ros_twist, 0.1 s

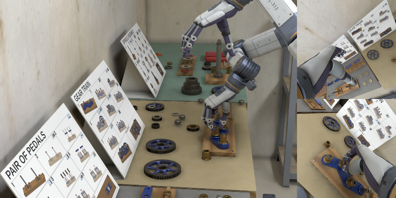R 417 2 71, 0 0 -100, 96 29 0, 13, tips 15 34 124, 24 62 125, 5 61 124, -10 43 56, -22 42 51. L 440 337 417, 0 0 -100, -100 0 0, 96, tips 15 12 123, 21 -106 124, 4 -106 125, -13 -107 122, -28 -104 102. Base. Camera 415 1590 727, 14 -93 -33, -99 -14 -2

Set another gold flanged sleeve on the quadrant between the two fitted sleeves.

right_twist: {linear: {x: 0.000, y: 0.003, z: -0.011}, angular: {x: 0.00, y: 0.00, z: 0.00}}
right_gripper: {position: 0.000}
right_thumb: {thumb_x: 0.000, thumb_y: 0.000, thumb_z: 0.000}
right_index: {index_x: 0.000, index_y: 0.000, index_z: 0.000}
right_middle: {middle_x: 0.000, middle_y: 0.000, middle_z: 0.000}
right_ring: {ring_x: 0.000, ring_y: 0.000, ring_z: 0.000}
right_little: {little_x: 0.000, little_y: 0.000, little_z: 0.000}
left_twist: {linear: {x: 0.000, y: 0.000, z: 0.000}, angular: {x: 0.00, y: 0.00, z: 0.00}}
left_gripper: {position: 0.096}
left_thumb: {thumb_x: 0.000, thumb_y: 0.000, thumb_z: 0.000}
left_index: {index_x: 0.000, index_y: 0.000, index_z: 0.000}
left_middle: {middle_x: 0.000, middle_y: 0.000, middle_z: 0.000}
left_ring: {ring_x: 0.000, ring_y: 0.000, ring_z: 0.000}
left_little: {little_x: 0.000, little_y: 0.000, little_z: 0.000}
cmd_vel: {linear: {x: 0.000, y: 0.000}, angular: {z: 0.00}}
